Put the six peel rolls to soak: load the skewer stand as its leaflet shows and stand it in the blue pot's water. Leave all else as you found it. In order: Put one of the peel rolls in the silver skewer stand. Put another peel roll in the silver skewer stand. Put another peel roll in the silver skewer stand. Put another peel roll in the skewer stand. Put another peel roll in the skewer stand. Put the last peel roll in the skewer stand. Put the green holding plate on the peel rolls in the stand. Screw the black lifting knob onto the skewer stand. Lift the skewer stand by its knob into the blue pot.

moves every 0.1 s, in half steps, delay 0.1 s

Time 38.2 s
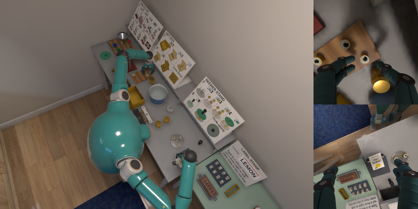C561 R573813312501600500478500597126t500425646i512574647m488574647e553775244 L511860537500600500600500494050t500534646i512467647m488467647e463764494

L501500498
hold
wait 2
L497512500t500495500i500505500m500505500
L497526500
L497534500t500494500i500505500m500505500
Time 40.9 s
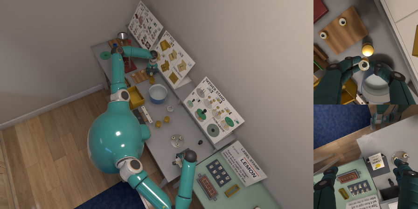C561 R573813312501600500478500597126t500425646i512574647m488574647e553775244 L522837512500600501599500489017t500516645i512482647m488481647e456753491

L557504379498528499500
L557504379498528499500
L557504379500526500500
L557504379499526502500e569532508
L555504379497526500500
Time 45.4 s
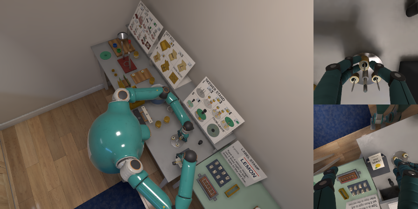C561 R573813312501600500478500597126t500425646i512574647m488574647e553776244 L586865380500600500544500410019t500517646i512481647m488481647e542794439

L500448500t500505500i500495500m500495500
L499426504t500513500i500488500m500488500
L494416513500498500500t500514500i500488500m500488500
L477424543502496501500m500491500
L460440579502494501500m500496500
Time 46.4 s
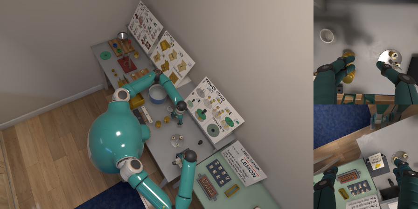C561 R573813312501600500478500597126t500425646i512574647m488574647e553776244 L568842413501600500553500415050t500534646i512467647m488467647e523779473

L441500617499490502500
L441500617502490501500
L439500616502490501500
L441498615499490502500
L441498615499490502500
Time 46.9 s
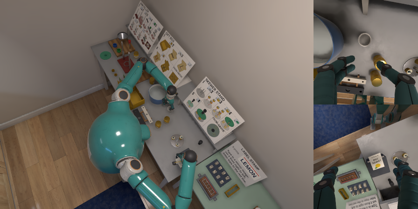C561 R573813312501600500478500597126t500425646i512574647m488574647e553775244 L552841445501600500561499421050t500534646i512467647m488467647e493771491

L442500616502490501500
L441500617502490501500
L441500617500490500500
L441498617500490500500
L439498616502490501500
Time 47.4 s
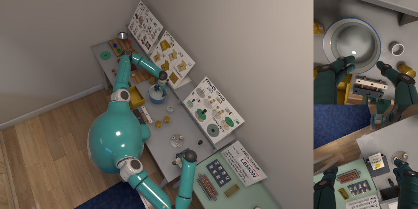C561 R573813312501600500478500597126t500425646i512574647m488574647e553775244 L535841476500600499568499426050t500534646i512467647m488467647e466760494

L439500616502490501500
L442500616500490500500
L442500616500490500500
L441500617500490500500
L439502616503490500500
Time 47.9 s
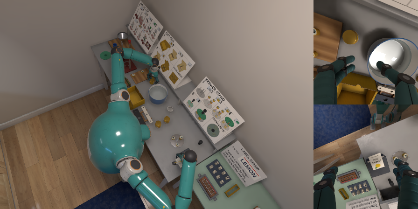C561 R573813312501600500478500597126t500425646i512574647m488574647e553775244 L519841507500600499574499433050t500534646i512467647m488467647e453751490

L439506616503490500500
L441512615500490500500
L443528612
L447546604502498501500
L457558586
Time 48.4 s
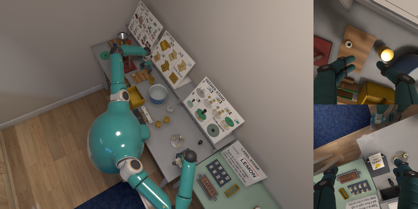C561 R573813312501600500478500597126t500425646i512574647m488574647e553775244 L503847537500600499579499438050t500534646i512467647m488467647e455755492

L466562568
L477558543e528538510
L488546521
L499524507
hold
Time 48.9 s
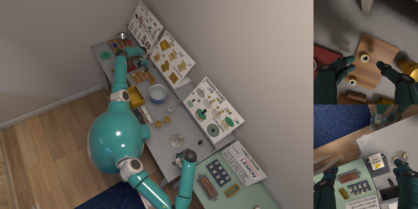C561 R573813312501600500478500597126t500425646i512574647m488574647e553776244 L498860548500600499578500438050t500534646i512467647m488467647e461764494

hold
L500500500
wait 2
L500512500t500495500i500505500m500505500
L500526500
L500532500t500495500i500505500m500505500
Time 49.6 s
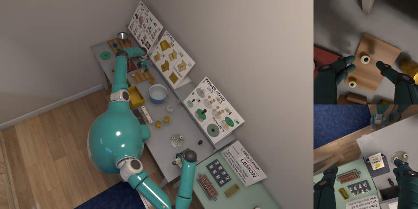C561 R573813312501600500478500597126t500425646i512574647m488574647e553776244 L498862548500600500578500438044t500531646i512470647m488470647e462766495

L500530500t500494500i500505500m500505500
L500524500t500494500i500505500m500505500
L500516500t500494500i500505500m500505500
Lt500494500i500505500m500505500
Lt500494500i500505500m500505500
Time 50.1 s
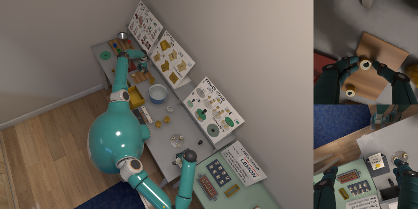C561 R573813312501600500478500597126t500425646i512574647m488574647e553776244 L498868548500600500579500438029t500522646i512477647m488477647e463769495

L500500500t500494500i500505500m500505500
Lt500494500i500505500m500505500
Lt500499500i500505500m500501500
L500496500i500505500
L501476498t500497499i500501500m500502499
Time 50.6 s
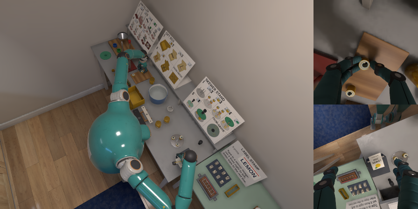C561 R573813312501600500478500597126t500425646i512574647m488574647e553776244 L498867548500600500578500438020t500519646i512483647m488480647e463769495

L502450494t500493498i500501499m500504499
L510428479
L519418456t500495498i500502499m500504499
L532422428i500503499
L541434404
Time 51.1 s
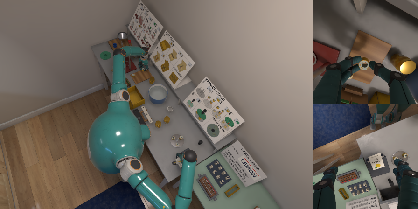C561 R573813312501600500478500597126t500425646i512574647m488574647e553776244 L501851541500600500579500438018t500516646i512482647m488480647e458759493

L548452389498496499500
L551468383498494499500
L553482380497494500500
L552492379499492502500
L552498379499492502500
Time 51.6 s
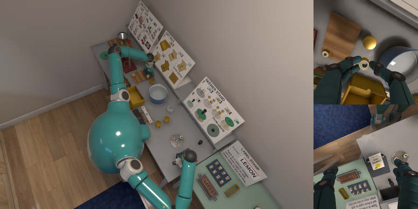C561 R573813312501600500478500597126t500425646i512574647m488574647e553776244 L514841511500600501581500441018t500516645i512482647m488480647e451750489

L552500379497492500500
L553500380498492499500
L552500379498492499500
L552500379499494502500
L552500379499494502500e578542513
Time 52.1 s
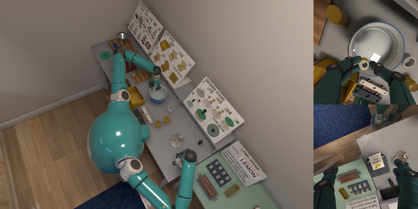C561 R573813312501600500478500597126t500425646i512574647m488574647e553776244 L530841475500600501585500447017t500516645i512483647m488481647e462757493

L553500380497492500500
L553498380498492499500
L552502379500492500500
L552500379500492500500
L552500379499492502500e620542465
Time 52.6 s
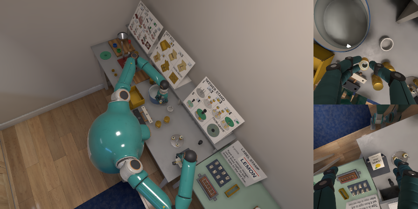C561 R573813312501600500478500597126t500425646i512574647m488574647e553775244 L544841443500600500588500453017t500516645i512483647m488481647e489770492

L553500380498492499500e621534452
L553500380498494499500
L550500381500494500500
L552498379500492500500
L552500379500492500500
